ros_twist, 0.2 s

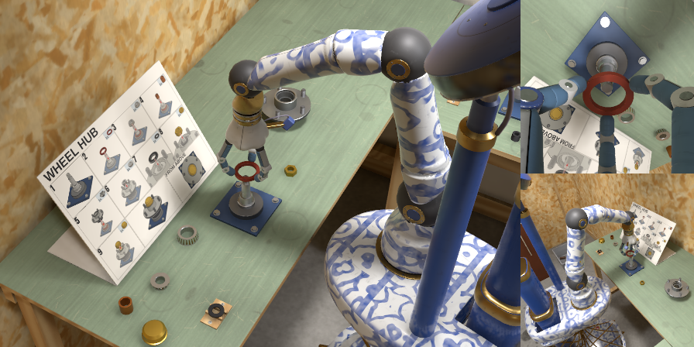R 428 124 991, 1 1 -100, -41 91 1, 53, tips 0 -33 147, 30 18 146, -30 17 147. Base. Camera -353 988 2203, 45 -52 -73, -76 -65 0

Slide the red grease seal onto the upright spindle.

twist: {linear: {x: 0.013, y: -0.001, z: -0.066}, angular: {x: -0.03, y: 0.03, z: 0.00}}
gripper: {position: 0.038}
thumb: {thumb_x: 0.000, thumb_y: 0.000, thumb_z: 0.000}
index: {index_x: 0.000, index_y: 0.000, index_z: 0.000}
middle: {middle_x: 0.000, middle_y: 0.000, middle_z: 0.000}
cmd_vel: {linear: {x: 0.000, y: 0.000}, angular: {z: 0.00}}
